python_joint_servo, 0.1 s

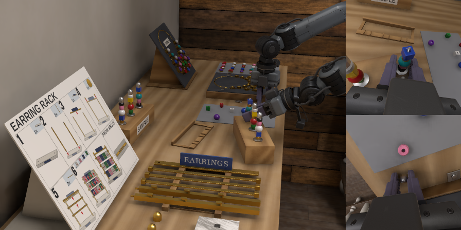R joints -35 7 4 102 -20 -66 -53, 188 -280 13, 0 0 -100, 95 -30 0, 19. L joints -40 -6 -24 90 8 8 -17, 258 3 74, 83 -26 -50, -30 -95 0, 27. Torso joints 700. Base. Camera 364 1515 655, 8 -93 -36, -100 -9 1
right.servo_j([-0.612, 0.122, 0.067, 1.783, -0.354, -1.156, -0.929])
right.gripper.move(0.019)
left.servo_j([-0.706, -0.109, -0.420, 1.565, 0.138, 0.136, -0.304])
left.gripper.move(0.027)
torso.move(0.700)
base.move(0.000, 0.000, 0.000)

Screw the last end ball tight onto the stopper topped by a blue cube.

right.gripper.move(0.000)
left.gripper.move(0.000)
